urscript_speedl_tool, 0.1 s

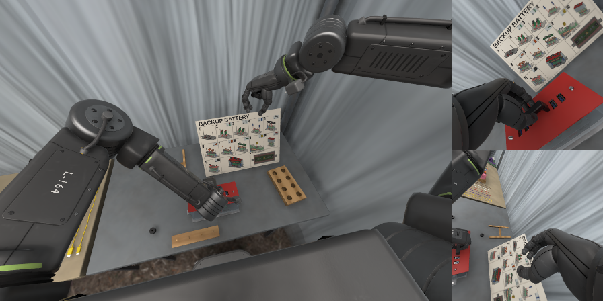R 81 282 359, -1 100 0, -83 -1 56, 21, tips 13 23 104, 20 56 105, 5 57 105, -8 34 55, -18 33 50. L -53 588 240, -2 100 1, 22 2 -97, 10, tips 13 -27 104, 20 -49 105, 5 -49 105, -8 -35 47, -18 -35 43. Base. Camera 752, 0 80 61, 100 0 0

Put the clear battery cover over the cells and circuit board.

speedl(in_tool([0.000, 0.000, 0.000, 0.00, 0.00, 0.00]), a=5) # right
rq_move(189) # right
set_thumb([0.000, 0.000, 0.000]) # right
set_index([0.000, 0.000, 0.000]) # right
set_middle([0.000, 0.000, 0.000]) # right
set_ring([0.000, 0.000, 0.000]) # right
set_little([0.000, 0.000, 0.000]) # right
speedl(in_tool([0.000, 0.000, 0.000, 0.00, 0.00, 0.00]), a=5) # left
rq_move(255) # left
set_thumb([0.000, 0.000, 0.000]) # left
set_index([0.000, 0.000, 0.000]) # left
set_middle([0.000, 0.000, 0.000]) # left
set_ring([0.000, 0.000, 0.000]) # left
set_little([0.000, 0.000, 0.000]) # left
set_base([0.000, 0.000, 0.00])
